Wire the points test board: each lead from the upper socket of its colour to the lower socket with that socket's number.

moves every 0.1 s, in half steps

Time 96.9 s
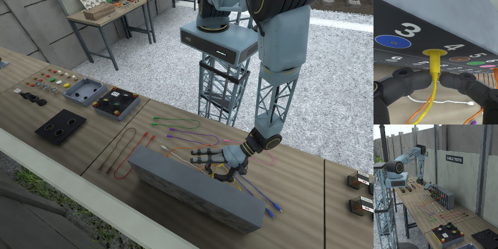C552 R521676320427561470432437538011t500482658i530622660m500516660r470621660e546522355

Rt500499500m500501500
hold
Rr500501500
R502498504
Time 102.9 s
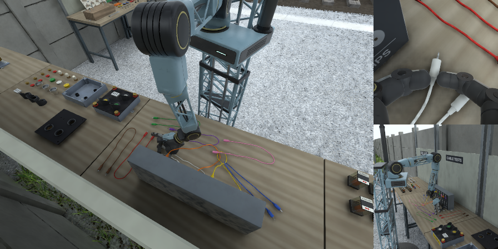C552 R455707365433574495482490598007t500481657i530617663m500511660r470620661e484542358

R512458501t500506498i500494504
R512456501i500492505m500492496r500495504
R507470500t500507497i500492505m500490495r500496503
Rt500507496i500493505m500489494r500496503
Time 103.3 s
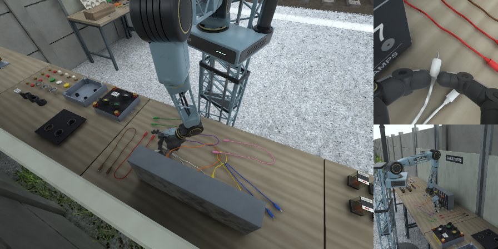C552 R458699366433574494481491598007t500482658i530609668m500512660r470613666e486535359

Rt500508496i500494504m500488494r500498501
Ri500494503m500487493r500499501
Rt500509495i500497502m500486492
Ri500499500r500499501
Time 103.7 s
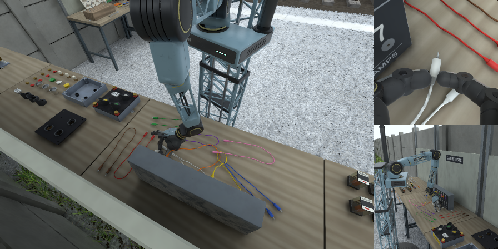C552 R458699366433574495482490598006t500482658i530602672m500511661r470612668e486535359

Rt500510495i500502499m500485491r500501499
Rt500510494i500502499r500502498
R503484502500496500500t500511494m500484490
R507458508499488502500m500483490
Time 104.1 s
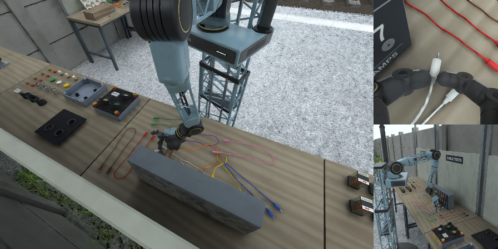C552 R458698366433574494481490598006t500482658i530605671m500511661r470609670e486534359

R516432509499482502500t500512493m500482489
R527414508499478502500
R542408502499478502500i500499501m500481488r500505497e538416516
R553412493499478502500t500513492i500498501m500480487e549418515
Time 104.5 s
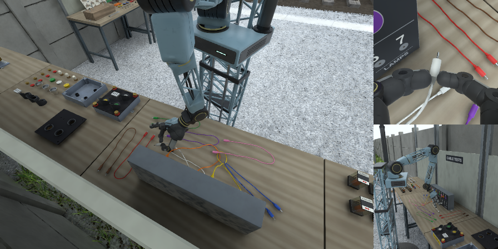C552 R463682367434573483466491594006t500482658i530605671m500512661r470608670e490518362

R564418486499478502500t500514492i500497501m500479486r500504497
R571426479499476502500
R578438471498476503500t500515491i500498501m500477485r500499501
R582448465498476503500i500498501r500496502
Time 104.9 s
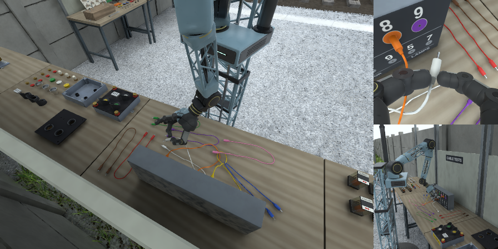C552 R478665362437572471450492586006t500482659i530602673m500512661r470612668e502503365

R589460460499476502500m500476484r500496503
R590472455499476502500i500497502
R591486451499476502500t500512493i500494503m500481488r500494503
R589500447497476500500t500509495i500493503m500486492r500498501e561504489
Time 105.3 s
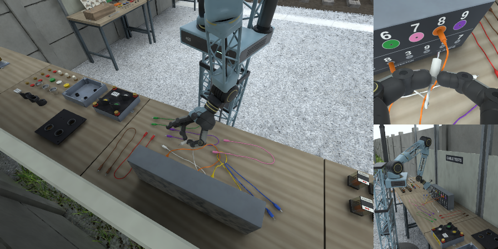C552 R498659352442571459436492576006t500482659i530599675m500511661r470607671e515497366

R587518446497474500500i500495502m500485491
R581534446497474500500m500486492r500496502
R570550448497474500500t500510494m500485491r500496502
R558566451497476500500t500511493m500483489
